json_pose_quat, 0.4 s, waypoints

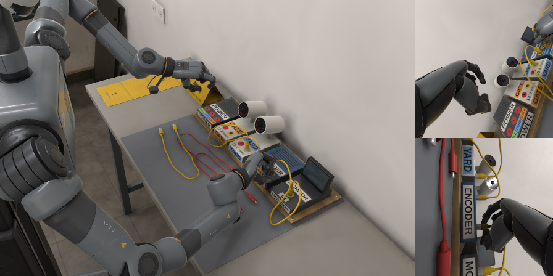R 686 -25 61, 88 -10 -46, 31 85 42, 0, tips 14 36 106, 25 59 109, 6 43 68, -13 41 60. L 543 281 196, 57 13 -81, -80 35 -50, 13, tips 17 -26 108, 26 -66 109, 6 -44 75, -13 -40 67. Base. Camera 252 -788 927, 20 73 -65, 97 -26 1
{"right": {"position": [0.686, -0.025, 0.061], "rotation": [0.511, 0.255, 0.815, 0.099], "gripper": 0.000, "thumb": [0.014, 0.036, 0.106], "index": [0.025, 0.059, 0.109], "middle": [0.006, 0.043, 0.068], "ring": [-0.013, 0.041, 0.060]}, "left": {"position": [0.543, 0.281, 0.196], "rotation": [0.282, -0.560, 0.770, -0.118], "gripper": 0.013, "thumb": [0.017, -0.026, 0.108], "index": [0.026, -0.066, 0.109], "middle": [0.006, -0.044, 0.075], "ring": [-0.013, -0.040, 0.067]}, "base": [0.000, 0.000, 0.000]}

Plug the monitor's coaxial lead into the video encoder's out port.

{"right": {"position": [0.686, -0.027, 0.060], "rotation": [0.511, 0.254, 0.815, 0.098], "gripper": 0.014, "thumb": [0.018, 0.025, 0.108], "index": [0.026, 0.068, 0.108], "middle": [0.006, 0.043, 0.075], "ring": [-0.013, 0.040, 0.069]}, "left": {"rotation": [0.282, -0.560, 0.770, -0.117], "thumb": [0.018, -0.026, 0.108], "index": [0.026, -0.067, 0.109], "middle": [0.006, -0.044, 0.074]}}
